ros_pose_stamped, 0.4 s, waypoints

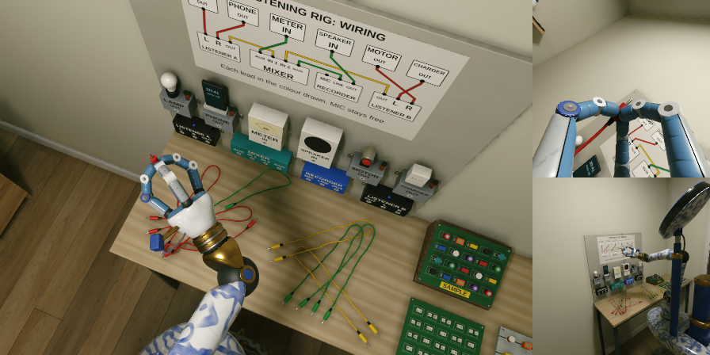R 422 187 578, 45 81 38, 66 -59 46, 5, tips 0 -12 133, 5 3 127, -11 8 133. Base. Camera 199 -103 1282, 35 13 -93, 38 -92 1
pose: {position: {x: 0.4216, y: 0.1872, z: 0.5782}, orientation: {x: -0.392, y: -0.396, z: -0.801, w: 0.218}}
gripper: {position: 0.0051}
thumb: {thumb_x: 0.0000, thumb_y: -0.0124, thumb_z: 0.1330}
index: {index_x: 0.0053, index_y: 0.0026, index_z: 0.1275}
middle: {middle_x: -0.0106, middle_y: 0.0082, middle_z: 0.1325}
base: {forward: 0.0000, left: 0.0000, turn_left: 0.000}

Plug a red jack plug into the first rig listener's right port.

pose: {position: {x: 0.4198, y: 0.2175, z: 0.5373}, orientation: {x: -0.379, y: -0.411, z: -0.791, w: 0.247}}
gripper: {position: 0.0000}
thumb: {thumb_x: 0.0000, thumb_y: -0.0064, thumb_z: 0.1290}
index: {index_x: 0.0093, index_y: 0.0046, index_z: 0.1315}
middle: {middle_x: -0.0056, middle_y: 0.0002, middle_z: 0.1275}
